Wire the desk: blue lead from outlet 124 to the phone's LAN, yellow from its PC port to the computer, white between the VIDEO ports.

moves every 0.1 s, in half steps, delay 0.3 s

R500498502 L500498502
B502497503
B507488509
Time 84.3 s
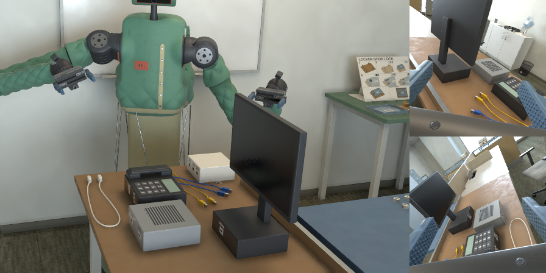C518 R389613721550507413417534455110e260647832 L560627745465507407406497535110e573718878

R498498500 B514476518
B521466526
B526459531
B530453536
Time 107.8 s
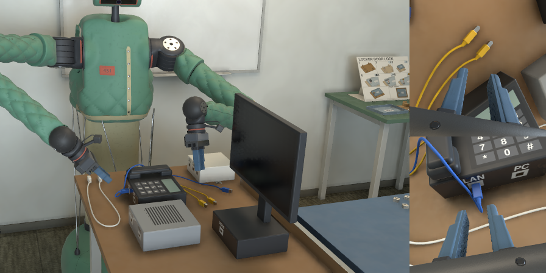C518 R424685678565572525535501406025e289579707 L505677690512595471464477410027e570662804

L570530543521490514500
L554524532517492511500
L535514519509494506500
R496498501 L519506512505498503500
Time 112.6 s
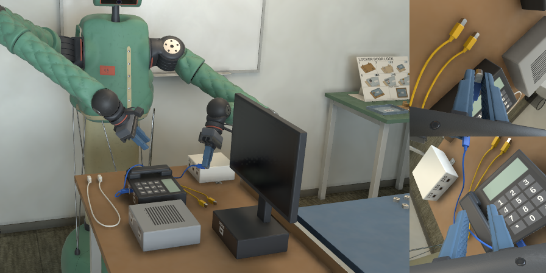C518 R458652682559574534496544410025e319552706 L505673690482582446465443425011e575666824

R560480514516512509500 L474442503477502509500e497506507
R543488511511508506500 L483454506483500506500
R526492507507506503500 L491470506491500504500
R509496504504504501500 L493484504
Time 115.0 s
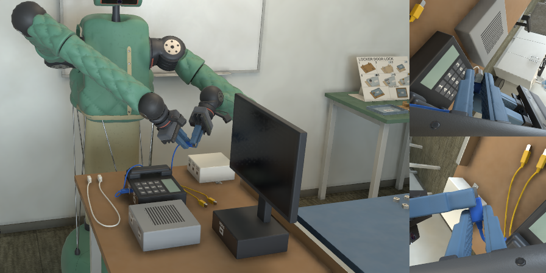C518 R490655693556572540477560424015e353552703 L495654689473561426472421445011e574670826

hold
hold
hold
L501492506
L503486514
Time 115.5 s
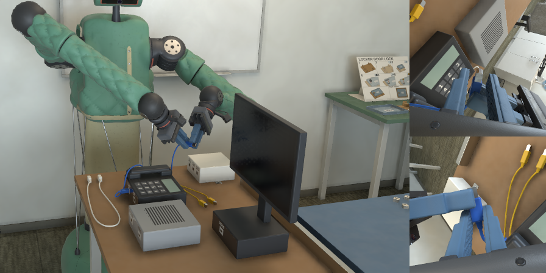C518 R490655693556572540477560424015e353552703 L495654690473561425472421445029e574670826

L506474529
L511462545
R488494509498494502500e514506499 L521462543
R469488517497482507500e511494504 L534476524
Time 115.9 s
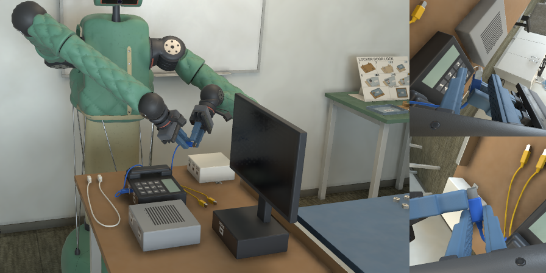C518 R490655692556572540477560424015e353552703 L496652691474561425472421445029e575669827

R457488527496474509500e509490506 L547486511
R452496534494470509500 L555490507
R456506542489468508500 L561488508e520470539
R462516551487466507500 L569486510
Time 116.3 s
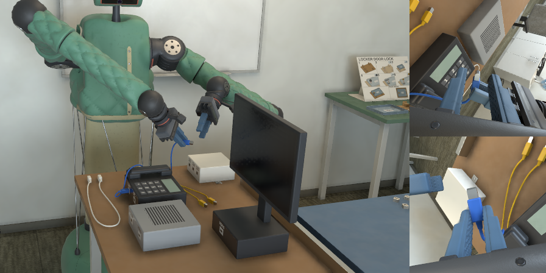C518 R486654695550575544482559421015e353550704 L502646698474561425471421446029e580663834

R471528559485466505500 L561486510
R479542566482468504500 L542490508
R489552566480470500500e550500506 L521494502
R497562566477474497500e559500508 L506496501500500500500
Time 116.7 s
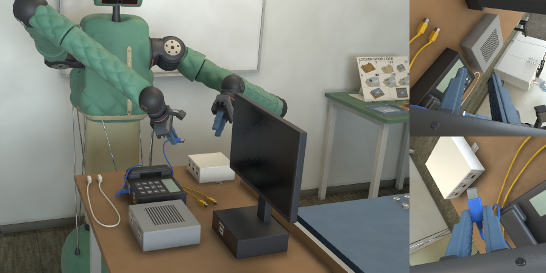C518 R478657705534581548499551414015e353545707 L517644700474561425471421445029e585656844

R504570567474476495500e570498514
R508572566472480492500e580494520
R513568561469482490500
R513562554467486490500
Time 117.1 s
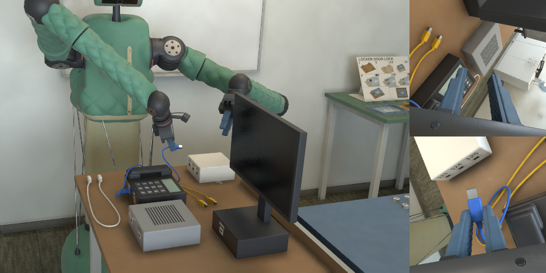C518 R477669719525588540519537409015e362542709 L522644700473561426472421445029e586653848

R512556547470490492500
R510542537474492493500
R507530525480494494500 L496496501
R501518516487496497500
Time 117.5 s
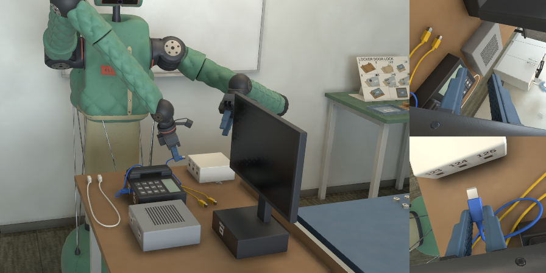C518 R480685732527594522532513406015e381537717 L522643700473561425472421445029e586653848

R499506506
hold
hold
hold
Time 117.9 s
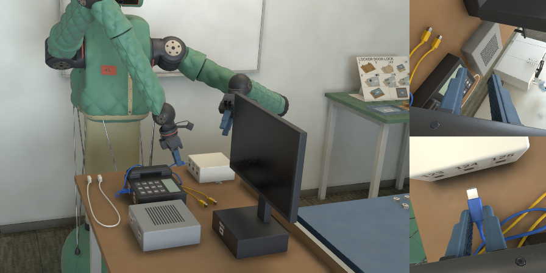C518 R482691737529595512536500407015e399530729 L521643700473561425472421446029e586653847

hold
hold
hold
R498498502
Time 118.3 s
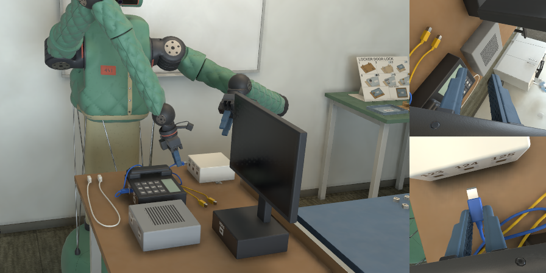C518 R482692737529595512536501407015e400530730 L521643700473561426472421445029e586653847

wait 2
R498496502
hold
R498498502
R503508504500500498500
R507516505
R511524506 L498498502
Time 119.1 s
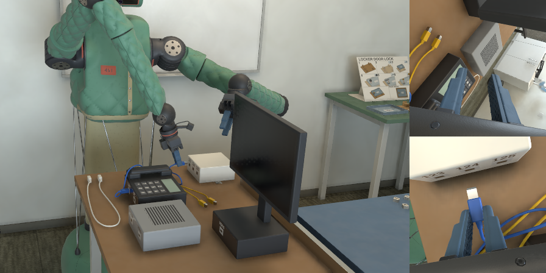C518 R482691737529595512536501407015e401530730 L521643700473561425472421445029e586653847

R511526506
R509518504
R503508504498500498500
R499504504
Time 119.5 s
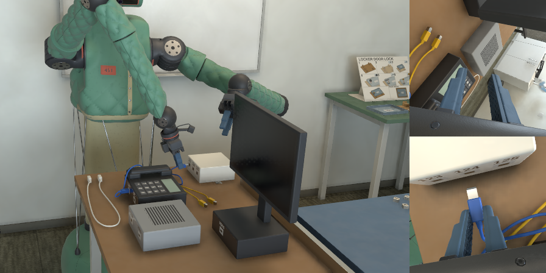C518 R484695738529595512536500407015e404533730 L521643700473561426472421445029e586653848

hold
hold
R498496500
hold
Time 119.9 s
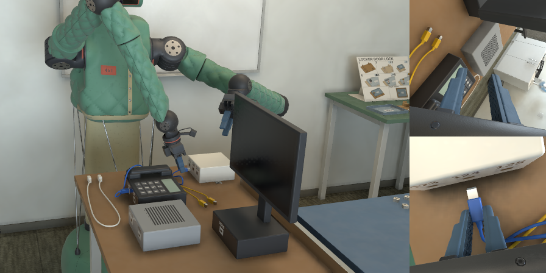C518 R485699738530595511536499407015e408535731 L522644700473561425472421445029e586653848

hold
R498496500
hold
hold
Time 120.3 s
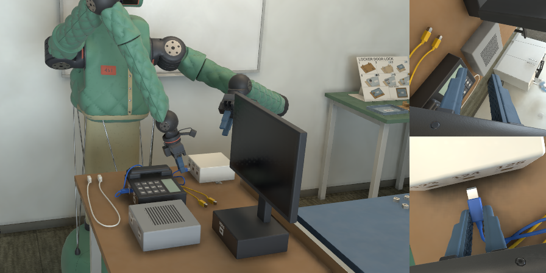C518 R485699738530595511536499407015e408535731 L522644700473561425472421445029e586653848

hold
R505498505502500500500
R512498510502502502500
R512498510
R509496506
R505496505
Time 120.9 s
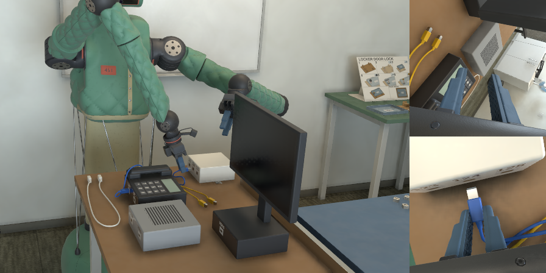C518 R486699738530595512536500407015e407535730 L522644700473561425472421445029e586653848

R505496505
R505498505
R507498505
hold
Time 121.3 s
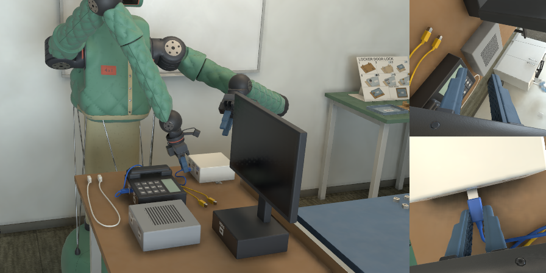C518 R489698739529595512535501406015e409536731 L522644700473561425472421445029e586653848

hold
R503498504
hold
hold
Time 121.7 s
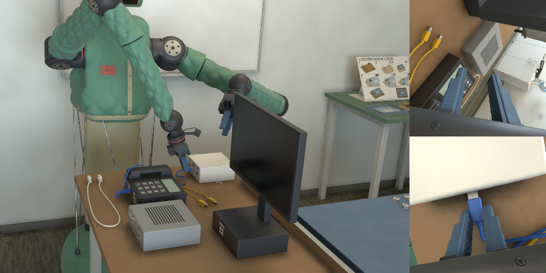C518 R489698740529595512535501406015e410536731 L521644700473561426472421445029e586653848

R505498505
R509498506
R511498506
R512498508
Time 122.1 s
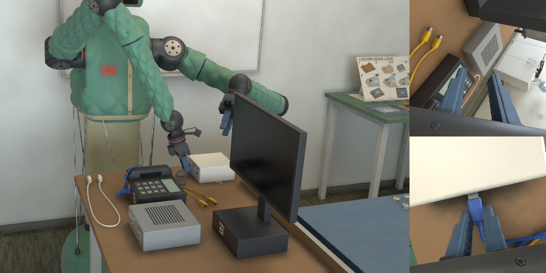C518 R490698740529595512535501406015e410536731 L522644700473561425472421445029e586653848

R514498507 L498496502
R514498507
hold
hold
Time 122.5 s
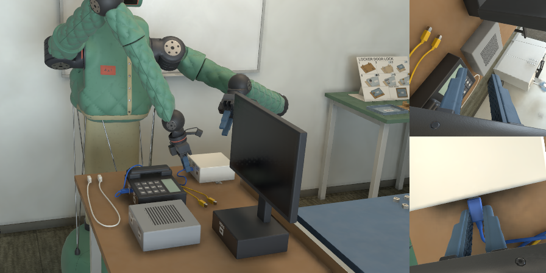C518 R491698740528595511535501406015e411536732 L521643700473561426472421445029e586653848

R505498505
R500498502
R496498501
R494498501
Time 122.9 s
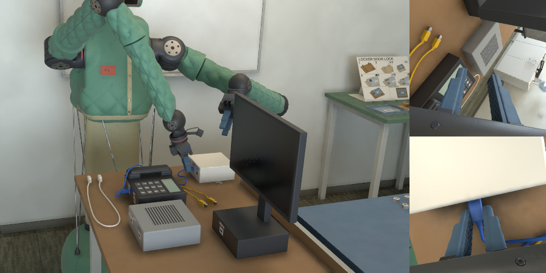C518 R491698740528595511535501406015e412536733 L521643700473561426472421445029e586653848

R494498501
hold
hold
hold
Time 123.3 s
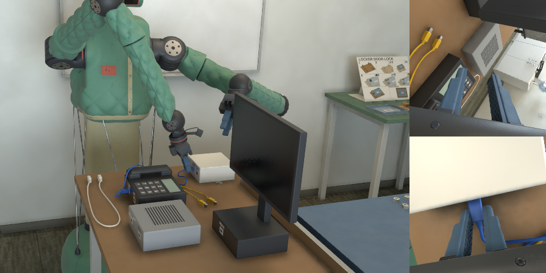C518 R491698740529595512535501406015e411536732 L522643700473561425472421445029e586653848

R494498501500500500517
hold
hold
hold
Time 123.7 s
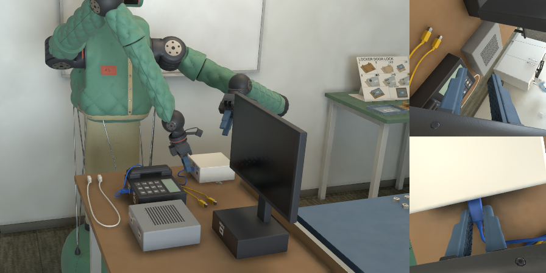C518 R491699740530595512535501406015e411536732 L522643700473561425472421445029e586653848

hold
hold
R498496502
R496486501
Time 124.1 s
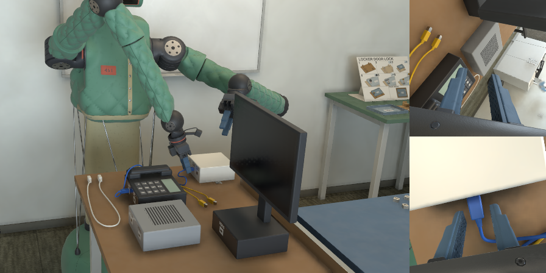C518 R490699740530595512535501406032e410536731 L521643700473561426472421445029e586653847

R491474498
R485456495
R480442494
R480440494
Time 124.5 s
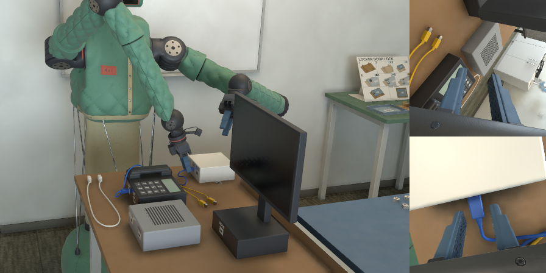C518 R490697740529595512535501406032e410536732 L522643700473561425472421445029e586653848

R483450497
R489464496
R491478498
R496488501
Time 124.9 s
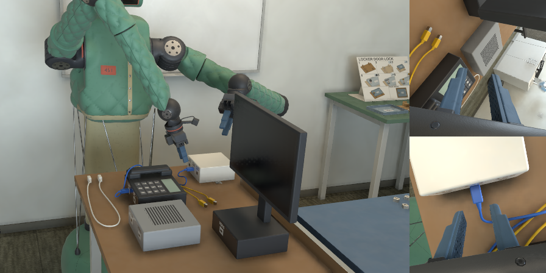C518 R487686739530595512535500406032e401528732 L521643700473561425472421446029e586653848

hold
hold
hold
R490488492502502498493 L486494501504502497497
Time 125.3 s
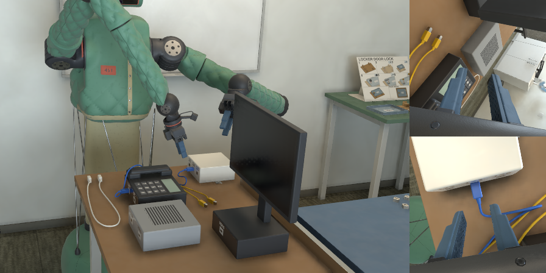C518 R486682738530595512535501406032e397525732 L522643700473561426472421445029e586653848

R484476481505508495500 L471494500509506492500
R472462463510514490500 L448500494516510487500
R465452448515518485500 L432504488521514483500
R460444435519522482500 L426512479523516481500
R459444431519522482500 L429522472525516481500
